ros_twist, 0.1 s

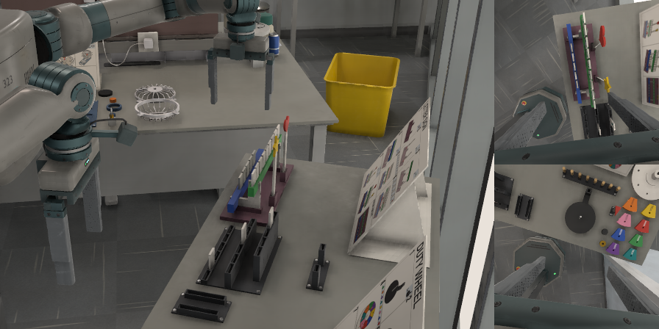R 362 -381 333, 0 0 -100, 0 -100 0, 128. L 537 343 296, 1 0 -100, 99 -16 1, 128. Base. Camera 682 -1197 921, -7 88 -46, 100 9 2

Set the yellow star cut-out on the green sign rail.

right_twist: {linear: {x: 0.004, y: 0.000, z: -0.001}, angular: {x: 0.00, y: 0.00, z: 0.00}}
right_gripper: {position: 0.128}
left_twist: {linear: {x: 0.000, y: 0.000, z: 0.000}, angular: {x: 0.00, y: 0.00, z: 0.00}}
left_gripper: {position: 0.128}
cmd_vel: {linear: {x: 0.000, y: 0.000}, angular: {z: 0.00}}
